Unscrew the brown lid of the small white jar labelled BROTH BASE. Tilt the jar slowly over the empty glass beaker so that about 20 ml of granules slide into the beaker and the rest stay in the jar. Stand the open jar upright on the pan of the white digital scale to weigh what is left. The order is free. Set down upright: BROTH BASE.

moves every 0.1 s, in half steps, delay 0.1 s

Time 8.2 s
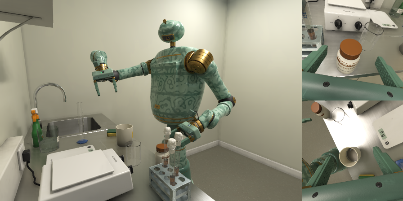C509 R442522464527592470406519472082e429498548 L521572418413542475472500596100e616537486

R500500500503502504497 L500500500
R500500500500500500497
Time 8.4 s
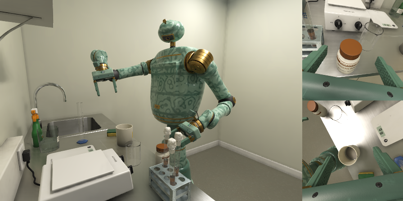C509 R441522464525593472405518474080e429497546 L521572418413542475472500596100e616537486

hold
hold
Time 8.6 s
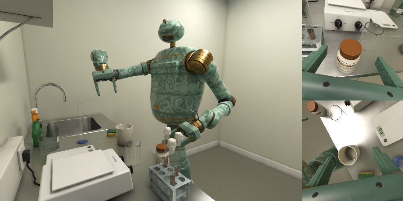C509 R441522464525593472405518474079e429497546 L521572418413542475472500596100e616537486

hold
R502498501504516495500 L491516496500500500497
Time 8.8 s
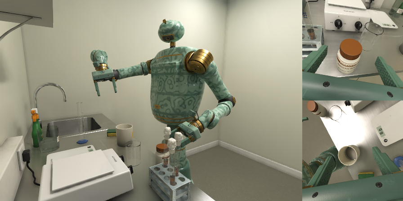C509 R441522464525593472405518474079e429497546 L521572418413542475472500596100e616537486

R502498501509532491500 L480534490500500500494
R500500500513546486500 L468550487
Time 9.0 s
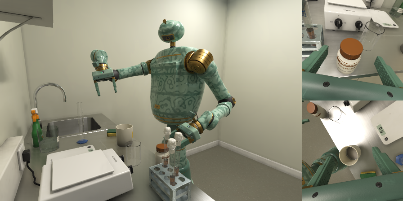C509 R441522464525593472404521482079e429497546 L520574417413542475472500596094e615537486

R500500500515556483500 L465560485500500500495
R500500500516560481500 L468558487
